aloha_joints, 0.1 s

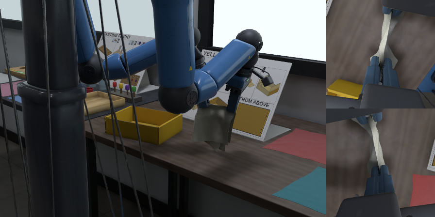R joints 2 -3 118 16 -110 -103, 422 -166 163, 8 26 -96, 95 28 16, 2. L joints -43 5 110 -1 -100 -32, 396 -76 166, 20 -16 -97, -95 -28 -15, 8. Torso joints 757. Base. Camera -687 -894 553, 70 65 -29, 68 -73 1
[-0.756, 0.087, 1.915, -0.021, -1.742, -0.553, 0.08, 0.027, -0.044, 2.053, 0.283, -1.919, -1.796, 0.02, 0.757, 0.000, 0.000, 0.000]

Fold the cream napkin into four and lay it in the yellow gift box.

[-0.756, 0.098, 1.938, -0.021, -1.776, -0.553, 0.05, 0.063, -0.033, 2.024, 0.353, -1.931, -1.809, 0.00, 0.757, 0.000, 0.000, 0.000]
